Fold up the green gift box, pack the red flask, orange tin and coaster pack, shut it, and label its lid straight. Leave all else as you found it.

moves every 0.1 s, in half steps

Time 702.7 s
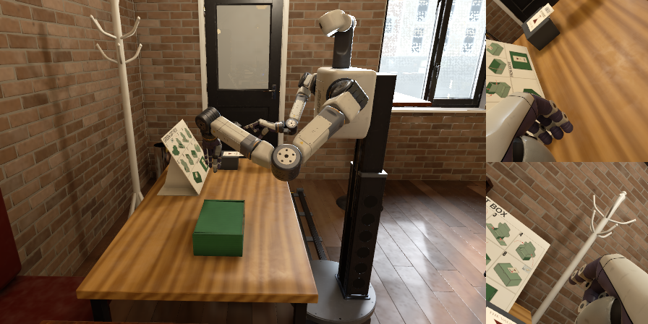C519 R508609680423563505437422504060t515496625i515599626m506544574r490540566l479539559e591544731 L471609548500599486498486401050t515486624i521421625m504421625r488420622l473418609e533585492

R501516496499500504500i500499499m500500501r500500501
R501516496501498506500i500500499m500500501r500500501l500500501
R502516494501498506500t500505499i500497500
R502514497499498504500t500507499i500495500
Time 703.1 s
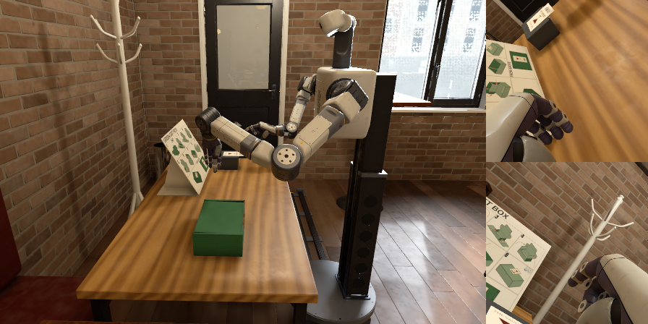C519 R508613679420560505440420503056t515498625i515595626m506544574r490540566l479540560e590549731 L471609548500599486498486401050t515486624i521421625m504421625r488420622l473418609e533585492

R501514496499500504500t500507499i500496500
R501516496501500506500t500503500i500497500
R501516496501500506500t500504500i500496500
R501516496499498504500t500505500i500496500
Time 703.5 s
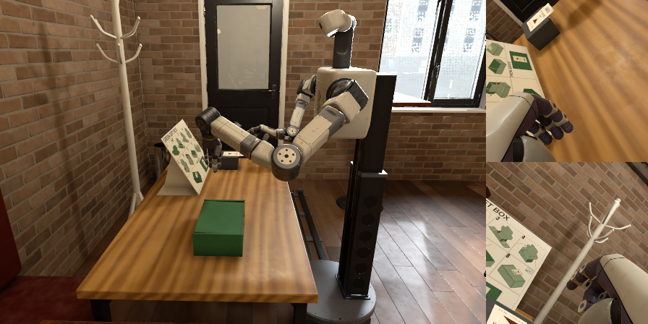C519 R508615679418557504443418503047t515505625i515590626m506544574r490541566l479539560e589553730 L471609548500599486498486401050t515486624i521421625m504421625r488420622l473418609e533585492

R502516497499498504500t500504500i500496500
R502516494501498506500t500504500i500496500
R501516496501500506500t500504500i500496500
R501514496499500504500i500496500
